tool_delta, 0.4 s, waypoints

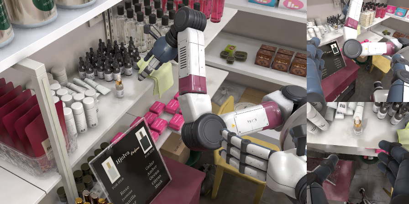R -24 589 905, -54 82 20, 35 0 94, 74, tips 0 -47 145, 23 45 147, 0 45 147, -23 45 146. L 207 452 442, -22 25 94, 97 3 22, 126, tips 0 76 145, 23 -74 147, 0 -74 147, -23 -74 147. Camera 737, -1 63 78, 100 1 0

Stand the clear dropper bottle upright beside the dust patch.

done
